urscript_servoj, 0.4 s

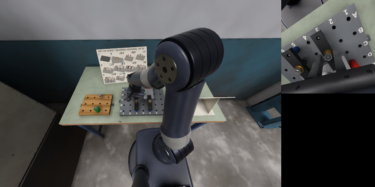R joints -30 25 109 0 47 -137, 361 174 102, 0 0 -100, 23 97 0, 29. Torso joints 530. Base. Head -1 55. Camera 12 152 694, 57 -1 -82, -2 -100 0
servoj([-0.5223, 0.4296, 1.8999, 0.0026, 0.8152, -2.3907])
rq_move(188)
set_torso([0.530])
set_base([0.000, 0.000, 0.0000])
set_head([-0.0228, 0.9665])

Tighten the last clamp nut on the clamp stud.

servoj([-0.5235, 0.4301, 1.9015, 0.0004, 0.8142, -2.3815])
rq_move(255)
